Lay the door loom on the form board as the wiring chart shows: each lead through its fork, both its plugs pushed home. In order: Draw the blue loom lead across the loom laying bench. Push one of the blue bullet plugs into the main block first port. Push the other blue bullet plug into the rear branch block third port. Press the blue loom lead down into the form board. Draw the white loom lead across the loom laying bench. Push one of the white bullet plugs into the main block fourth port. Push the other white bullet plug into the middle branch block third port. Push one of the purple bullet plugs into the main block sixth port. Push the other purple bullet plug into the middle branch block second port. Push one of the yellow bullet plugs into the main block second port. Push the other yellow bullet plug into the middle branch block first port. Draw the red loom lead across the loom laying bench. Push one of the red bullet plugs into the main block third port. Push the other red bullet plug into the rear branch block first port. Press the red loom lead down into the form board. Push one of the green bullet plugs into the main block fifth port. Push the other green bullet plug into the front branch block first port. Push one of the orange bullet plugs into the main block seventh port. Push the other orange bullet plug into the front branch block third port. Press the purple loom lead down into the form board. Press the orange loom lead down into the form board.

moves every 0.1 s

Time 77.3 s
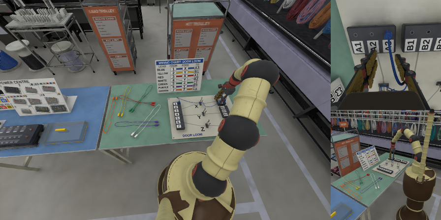C557 R616704407486599499507500400044e584571334 E487557

R498491499
R497482499
R493470498
R488460497500500500486
R482456498500501501500
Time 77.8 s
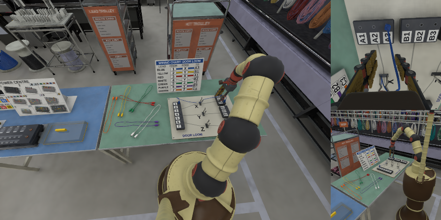C557 R612691407486599499507500400044e581565331 E487557

R477457498500501502500
R471463498499500504500
R469468499499500505500
R473477499499500504500
R480485499500500503500
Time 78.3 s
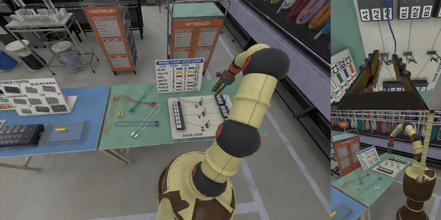C557 R599676407481598499506500400030e574555326 E487557

R489492498
hold
hold
hold
R491498499500502500486
